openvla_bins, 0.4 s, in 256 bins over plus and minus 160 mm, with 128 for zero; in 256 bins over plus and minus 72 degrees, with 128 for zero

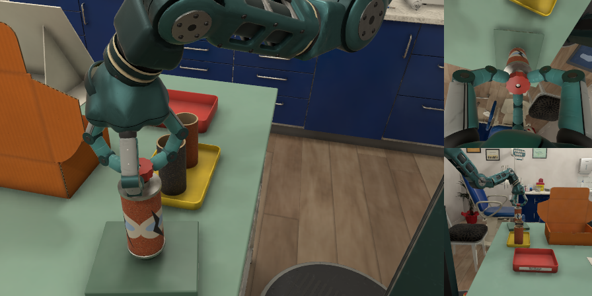R -111 38 476, -3 83 56, 92 24 -30, 34, tips 0 -25 136, 22 13 136, -22 12 135. Base. Camera 1320, 4 -83 -56

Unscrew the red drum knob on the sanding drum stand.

128 128 128 130 74 93 32 128 129 126 126 126 127 131 126 127 128 128 128
